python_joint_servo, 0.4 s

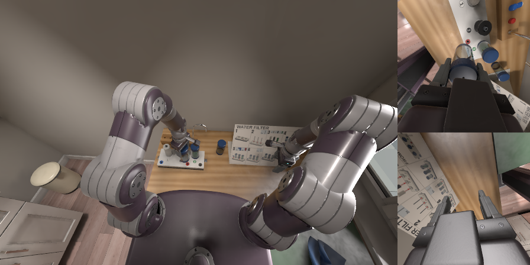R joints 33 12 35 108 0 25 69, 329 -365 280, 0 0 -100, -98 22 0, 68. L joints -12 14 36 106 2 24 70, 380 115 268, 1 -1 -100, 86 -51 1, 58. Torso joints 871. Base. Camera 15 4 938, 59 4 -81, 7 -100 0
right.servo_j([0.583, 0.208, 0.603, 1.887, 0.008, 0.439, 1.200])
right.gripper.move(0.068)
left.servo_j([-0.217, 0.245, 0.622, 1.853, 0.030, 0.411, 1.230])
left.gripper.move(0.058)
torso.move(0.871)
base.move(0.000, 0.000, 0.000)

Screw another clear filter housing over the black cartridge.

right.servo_j([0.584, 0.206, 0.603, 1.889, 0.006, 0.438, 1.200])
left.servo_j([-0.097, 0.399, 0.514, 1.631, 0.005, 0.585, 1.133])
left.gripper.move(0.048)
